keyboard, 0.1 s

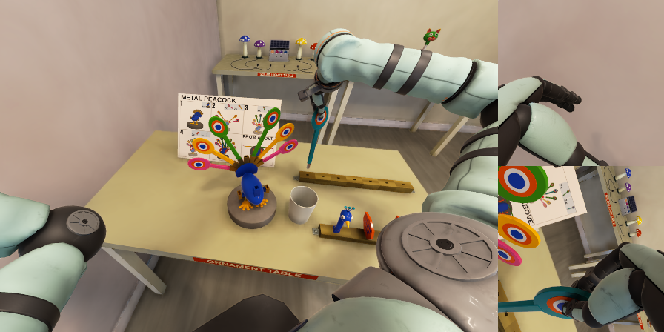R 205 265 513, 34 94 4, -13 1 99, 2, tips 12 29 104, 17 42 105, 3 45 105. L -591 78 71, -69 20 69, 67 -17 72, 81, tips 13 10 103, 18 -89 104, 3 -89 105. Base. Head -28 43. Camera 649, 0 68 73, 100 0 0

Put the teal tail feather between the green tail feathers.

R> a22 r7 s2 q1 x2
